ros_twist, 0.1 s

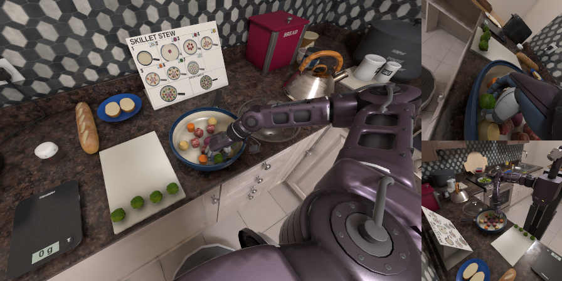R 385 -224 30, 0 0 -100, 43 90 0, 29, tips 12 19 104, 20 61 105, 6 60 105, -8 35 47, -18 36 43. Base. Camera 116 -41 542, 54 -30 -79, -50 -87 0

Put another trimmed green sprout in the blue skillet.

twist: {linear: {x: 0.000, y: 0.000, z: 0.000}, angular: {x: 0.00, y: 0.00, z: 0.00}}
gripper: {position: 0.034}
thumb: {thumb_x: 0.000, thumb_y: 0.000, thumb_z: 0.000}
index: {index_x: 0.000, index_y: 0.000, index_z: 0.000}
middle: {middle_x: 0.000, middle_y: 0.000, middle_z: 0.000}
ring: {ring_x: 0.000, ring_y: 0.000, ring_z: 0.000}
little: {little_x: 0.000, little_y: 0.000, little_z: 0.000}
cmd_vel: {linear: {x: 0.000, y: 0.000}, angular: {z: 0.00}}
